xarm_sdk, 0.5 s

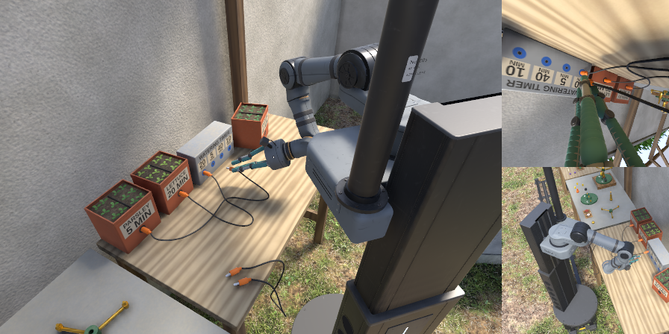R 475 299 881, 37 83 -42, -58 -14 -80, 18. Base. Camera -386 442 1590, 75 -17 -63, -26 -97 -4
arm.set_servo_cartesian([475.5, 298.9, 880.7, -117.5, 25.8, -36.5])
arm.set_gripper_position(123)
base.move(0.0, 0.0, 0.0)

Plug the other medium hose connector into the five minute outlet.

arm.set_servo_cartesian([526.1, 323.9, 858.0, -118.2, 27.9, -43.5])
arm.set_gripper_position(50)
base.move(-0.1, 0.1, 0.0)
